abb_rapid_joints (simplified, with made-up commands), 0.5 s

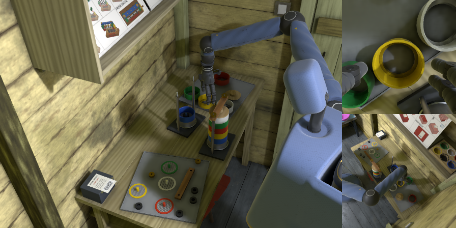R joints 112 42 -128 88 -68 16 -16, 849 -407 81, 0 0 -100, -86 51 0, 104, tips 0 -64 176, 15 62 178, -15 63 178. Torso joints 638. Base. Camera -272 932 1432, 56 -52 -65, -71 -70 -5
MoveAbsJ [112.1,42.3,-128.3,87.7,-67.7,16.4,-16.0], v10, fine, tool0;
g_MoveTo 103.7;
Set_thumb [0.0,-63.7,176.4];
Set_index [15.2,62.3,178.3];
Set_middle [-15.2,62.7,178.5];
Set_torso [637.8];
Set_base [0.0,0.0,0.0];

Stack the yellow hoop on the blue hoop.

MoveAbsJ [109.9,42.3,-127.3,86.9,-67.2,15.2,-16.4], v50, fine, tool0;
g_MoveTo 104.4;
Set_thumb [0.0,-64.4,177.1];
Set_index [15.2,62.4,178.2];
Set_middle [-15.2,62.6,178.4];
